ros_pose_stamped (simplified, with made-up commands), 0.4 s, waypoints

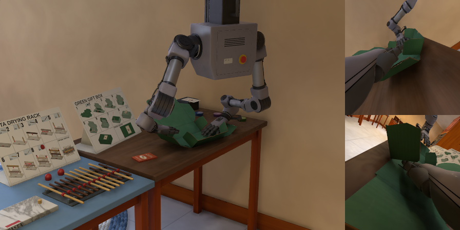R 286 -191 763, -4 24 -97, -21 95 25, 30, tips 56 104 74, 30 143 97, 5 154 101, -20 145 98, -44 120 88. L 180 224 849, 11 -27 -96, -35 89 -29, 30, tips 55 -104 75, 30 -143 97, 5 -153 102, -20 -145 97, -44 -122 85. Base. Camera -1866 1445 1707, 82 -50 -28, -52 -85 0
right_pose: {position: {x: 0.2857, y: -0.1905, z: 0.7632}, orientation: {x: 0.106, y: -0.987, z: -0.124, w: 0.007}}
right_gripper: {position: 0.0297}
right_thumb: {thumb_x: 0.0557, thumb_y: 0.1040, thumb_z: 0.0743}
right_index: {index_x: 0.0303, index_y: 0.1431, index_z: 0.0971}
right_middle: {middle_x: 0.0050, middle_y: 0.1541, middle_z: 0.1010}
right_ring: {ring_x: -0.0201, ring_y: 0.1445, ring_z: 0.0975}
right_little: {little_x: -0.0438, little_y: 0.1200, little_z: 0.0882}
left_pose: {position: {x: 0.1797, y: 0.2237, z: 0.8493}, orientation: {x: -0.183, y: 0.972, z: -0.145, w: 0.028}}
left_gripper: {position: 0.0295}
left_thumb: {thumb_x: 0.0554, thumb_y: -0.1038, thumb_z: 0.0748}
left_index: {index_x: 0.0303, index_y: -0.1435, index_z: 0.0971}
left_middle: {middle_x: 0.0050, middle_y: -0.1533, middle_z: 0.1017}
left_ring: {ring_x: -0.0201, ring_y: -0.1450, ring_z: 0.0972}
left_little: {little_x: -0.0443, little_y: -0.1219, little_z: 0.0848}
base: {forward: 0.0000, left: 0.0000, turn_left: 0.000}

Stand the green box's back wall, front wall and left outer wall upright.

right_pose: {position: {x: 0.2823, y: -0.1934, z: 0.7503}, orientation: {x: 0.103, y: -0.991, z: -0.086, w: 0.010}}
right_gripper: {position: 0.0144}
right_thumb: {thumb_x: 0.0556, thumb_y: 0.1038, thumb_z: 0.0747}
right_index: {index_x: 0.0293, index_y: 0.1375, index_z: 0.1031}
right_middle: {middle_x: 0.0050, middle_y: 0.1252, middle_z: 0.1233}
right_ring: {ring_x: -0.0191, ring_y: 0.1419, ring_z: 0.1014}
right_little: {little_x: -0.0438, little_y: 0.1221, little_z: 0.0850}
left_pose: {position: {x: 0.1790, y: 0.2202, z: 0.7933}, orientation: {x: -0.185, y: 0.979, z: -0.083, w: 0.014}}
left_gripper: {position: 0.0294}
left_thumb: {thumb_x: 0.0558, thumb_y: -0.1036, thumb_z: 0.0738}
left_index: {index_x: 0.0304, index_y: -0.1437, index_z: 0.0973}
left_middle: {middle_x: 0.0050, middle_y: -0.1541, middle_z: 0.1008}
left_ring: {ring_x: -0.0199, ring_y: -0.1446, ring_z: 0.0975}
left_little: {little_x: -0.0445, little_y: -0.1225, little_z: 0.0840}
base: {forward: 0.0003, left: 0.0001, turn_left: 0.000}
